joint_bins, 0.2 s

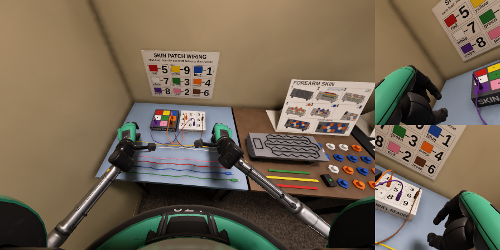R joints 1 34 -39 124 -22 -64 71, 435 -122 121, 38 9 -92, 91 -21 35, 7, tips 15 31 124, 15 63 126, 7 43 74, -10 41 66, -21 39 60. L joints -16 30 -16 119 -40 -43 73, 463 247 121, 58 7 -81, -78 -26 -58, 7, tips 15 -31 124, 15 -63 125, 7 -43 74, -10 -40 66, -21 -39 60. Torso joints 364. Base. Head 0 49. Camera 89 0 618, 64 0 -77, 0 -100 0

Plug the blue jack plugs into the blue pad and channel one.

124 125 112 134 100 91 107 19 128 128 128 128 128 128 128 128 128 128 128 128 128 128 128 119 135 124 137 119 100 98 20 128 128 128 128 128 128 128 128 128 128 128 128 128 128 128 128 128 128 128 128 128
